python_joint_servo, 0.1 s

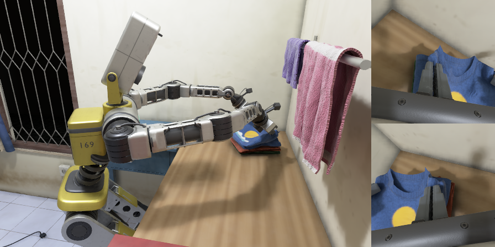R joints 96 4 -102 49 -102 40 49, 711 34 119, 70 32 -64, 23 -95 -23, 3. L joints 93 32 -94 57 -87 39 19, 728 192 119, 70 -32 -64, -22 -95 24, 4. Torso joints 249. Base. Camera 69 -918 563, 22 91 -36, 97 -24 1
right.servo_j([1.679, 0.063, -1.774, 0.860, -1.780, 0.690, 0.862])
right.gripper.move(0.003)
left.servo_j([1.618, 0.554, -1.632, 0.991, -1.527, 0.685, 0.324])
left.gripper.move(0.004)
torso.move(0.249)
base.move(0.000, 0.000, 0.000)

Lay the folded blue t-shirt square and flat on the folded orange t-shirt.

right.servo_j([1.724, 0.102, -1.781, 0.963, -1.814, 0.713, 0.943])
right.gripper.move(0.002)
left.servo_j([1.656, 0.603, -1.639, 1.079, -1.550, 0.705, 0.375])
left.gripper.move(0.002)
